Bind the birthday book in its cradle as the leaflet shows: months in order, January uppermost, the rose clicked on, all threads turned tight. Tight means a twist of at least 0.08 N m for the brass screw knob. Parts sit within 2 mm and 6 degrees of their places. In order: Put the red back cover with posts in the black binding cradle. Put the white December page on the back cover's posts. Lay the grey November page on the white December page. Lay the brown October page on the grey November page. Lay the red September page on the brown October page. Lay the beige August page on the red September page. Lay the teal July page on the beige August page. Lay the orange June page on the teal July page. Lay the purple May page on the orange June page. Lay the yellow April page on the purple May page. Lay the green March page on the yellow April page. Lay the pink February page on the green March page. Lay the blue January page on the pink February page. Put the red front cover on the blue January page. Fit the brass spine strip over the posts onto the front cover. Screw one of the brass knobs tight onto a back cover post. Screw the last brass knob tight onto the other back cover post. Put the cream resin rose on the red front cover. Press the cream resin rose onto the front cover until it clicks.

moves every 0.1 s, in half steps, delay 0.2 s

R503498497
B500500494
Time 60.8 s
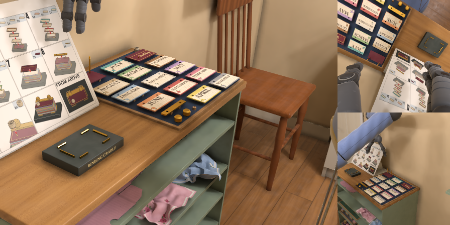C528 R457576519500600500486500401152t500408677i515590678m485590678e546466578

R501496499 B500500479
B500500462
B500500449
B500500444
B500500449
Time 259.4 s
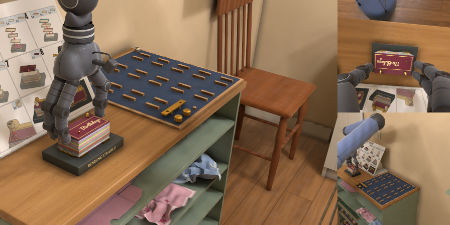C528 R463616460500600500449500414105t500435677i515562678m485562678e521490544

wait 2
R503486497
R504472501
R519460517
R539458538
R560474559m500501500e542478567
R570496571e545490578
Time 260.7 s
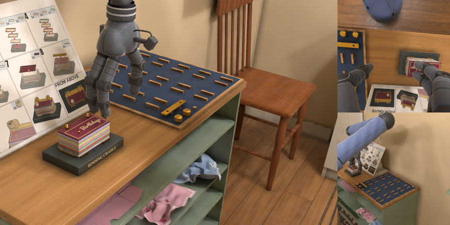C528 R483610480499600500448499414104t500436677i515562678m485563678e536484567

R573522574501510499500e556518578
R573522574501510499500e559518575
R570520569501510499500e559518569
R557516557501508499500e550518555
R542510540e537514539
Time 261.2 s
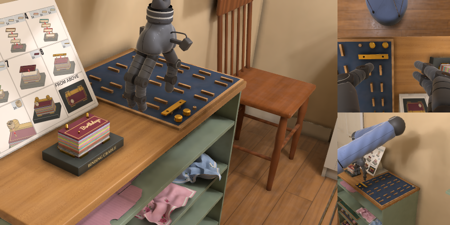C528 R502616501499600500441499419104t500436677i515562678m485563678e552488588

R524506521501502499500
R510502509501502499500
R504498501
hold
hold
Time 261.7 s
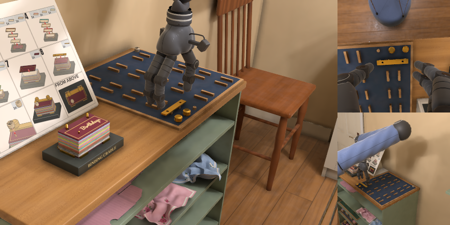C528 R512619511500600500437500422104t500436677i515562678m485563678e561490597

R501498499
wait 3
R501504499
R503512500
R501522501
R500528500
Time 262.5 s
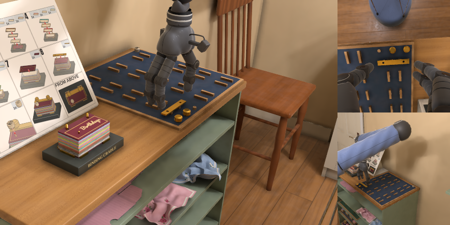C528 R512620511500600500437500422104t500436677i515562678m485563678e561490597

R501526499
R503520497
R503514497
R500508497
R500502497
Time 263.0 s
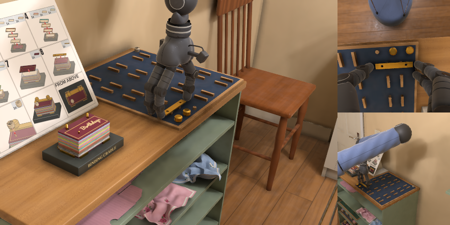C528 R513627512500600500437500422104t500436677i515562678m485563678e558495598

R501502499i500501500
hold
Rt500504500i500496500m500496500
Rt500505500i500495500
Rm500495500
Rt500504500i500495500m500495500
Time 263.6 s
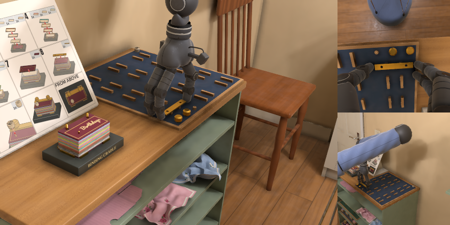C528 R513628512499600500437499422102t500437677i515561678m485562678e558497598

Ri500495500m500495500
Rt500503500m500495500
Rt500500501i500498500m500498500
Rt500503500i500496500m500497500
Rt500507500i500493500m500495500
Rm500494501
Rt500508500i500491500m500493500
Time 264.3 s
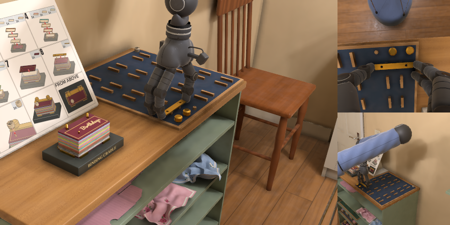C528 R512628512500600500437500422097t500440677i515559678m485558678e558496598

Rt500508500i500490500
hold
Rt500509500i500489500
hold
R501500499t500508500i500490501m500498501
R501488499t500507500i500491501m500499501e504490498
R500476497t500506500i500492500e507482495
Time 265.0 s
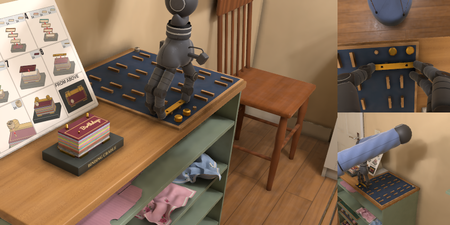C528 R513628512500600500437500422092t500442676i515559678m485553677e558496598

R491458486t500503500i500493500e502478491
R477450474t500504500i500492500m500499500e493472481
R457452456e473472462
R439460439i500491500e453478447
R428464430i500492500e446482438
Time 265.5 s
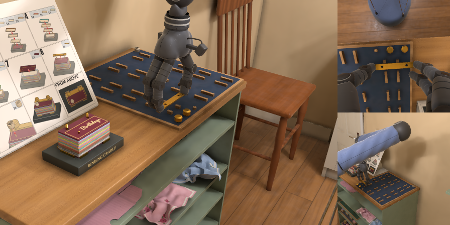C528 R510621509500600500437500422092t500442677i515559678m485552678e558491595

R430464429e447484436
R431466427e448488435
R430470426t500504500i500493500e448490432
R431480421e447498428
R432484417t500503500e447502425
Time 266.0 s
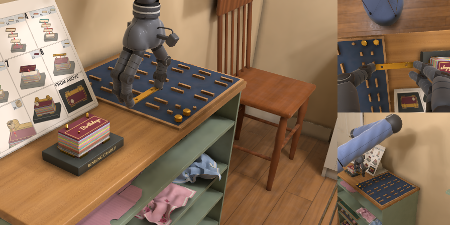C528 R492611492500600500437501422091t500442677i515559678m485552678e544485578

R435494414e446508422
R440500417m500501500e449512422
R448502423e455514430
R456502436e464512441
R468502452e474512457
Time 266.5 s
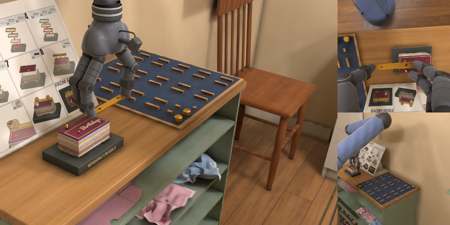C528 R474609471501600501437501422092t500441676i515559678m485552678e529485556

R478502464t500505500i500492500m500499500e481512470
R488502478e489508485
R495500488
R500498494i500493500
hold
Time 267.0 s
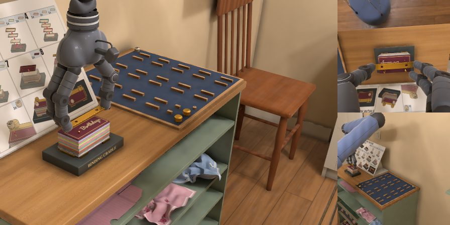C528 R465610460500600500437501422092t500441676i515559678m485552678e523487544

hold
Rt500504500m500501500
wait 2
R497500500
R493500505500502500500
R488500508
R483500509i500492500m500499500
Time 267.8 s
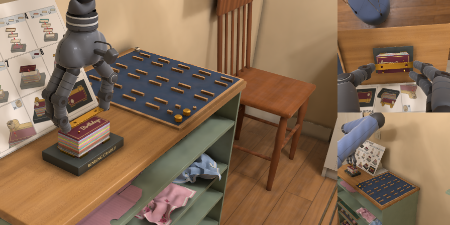C528 R464610459500600500437500422092t500441676i515559678m485553678e522487544

R483502509
R488504508
R492504506i500493500
R496504502
R500504500m500501500
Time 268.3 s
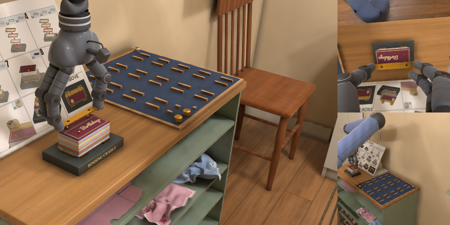C528 R460611462500600500437500423092t500441676i515559678m485552678e522488544

R501504499
R501504499i500494500
R500504497
R500504497i500493500
R500502497
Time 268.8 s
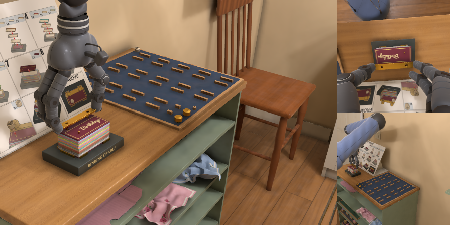C528 R460613463500600500437500423092t500441676i515559678m485552678e521489545

R500502497m500499500
R501502496
hold
R506500497
R506500500
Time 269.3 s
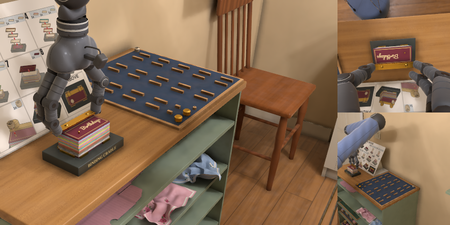C528 R459614463500600500436500423092t500441676i515559678m485552678e521490544

R501500501m500501500
R499500501
R499500499
R500500497
R501500496
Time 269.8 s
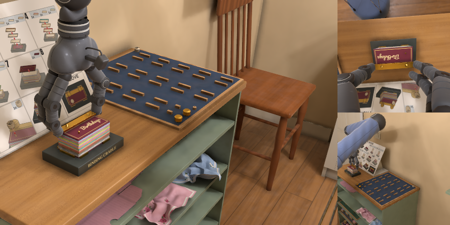C528 R460615463500600500437500423092t500441676i515559678m485552678e521491545

Rm500499500
hold
hold
R503500497
Rt500503500i500495500
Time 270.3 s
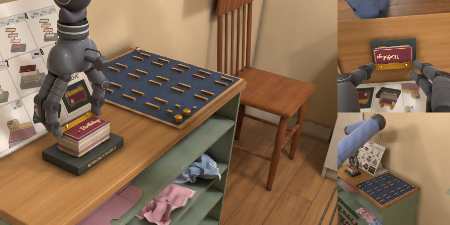C528 R460615463500600500436500423092t500441676i515559678m485552678e521491545

R501500499t500501500i500498500
Rt500499500i500501500m500501500
Rt500498500i500502500m500503500
Rt500497500i500503500m500504500
Rt500495500i500504500m500505500
Rt500496500i500505500m500509500
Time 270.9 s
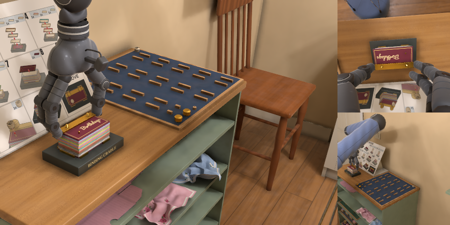C528 R460616463500600500437500423095t500439676i515560678m485553678e521491545

Ri500501500
hold
hold
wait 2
R501484496t500511500i500491500m500492500e504490498
R504470498500498500500t500515500i500487500m500489500e507482498
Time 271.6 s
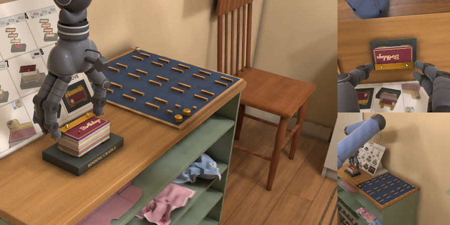C528 R460616463500600500437500423105t500435676i515563678m485563678e521491545

R513454504500492500500i500487500m500489500e516472506
R525450511500480500500t500506500i500488500m500488500
R532464518500454500500i500488500m500488500
R536486519500432500500t500504500i500488500m500488500
R542498522501422499500t500511500i500488500m500488500e525468517
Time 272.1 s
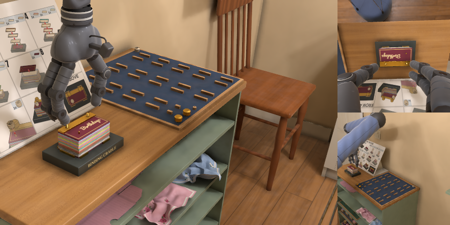C528 R462608464500600500442500418078t500449677i515549678m485551678e525485546

R547500526501420499500t500512500i500488500m500488500e528468520
R551500527500420500500t500512500i500488500m500487500e530470524
R552502526500420500500t500512500i500488500m500487500
R551500527500420500500t500512500i500495500m500494500
R549500526500422500500t500512500i500495500m500494500e530476524
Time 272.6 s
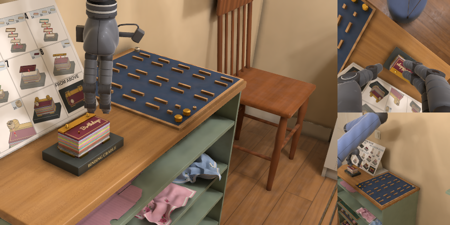C528 R474607471500600500508500400048t500461677i515531678m485532678e532476552

R551500527500422500500t500501500i500498500e531474522
R551502527501420499500t500503499i500494499m500493499e529476521
R549502526501420499500t500502500i500499500m500499500e528480520
R545504525500422500500t500506499i500498500m500498499e528482523
R542504522500420500500t500499500i500501500m500501500
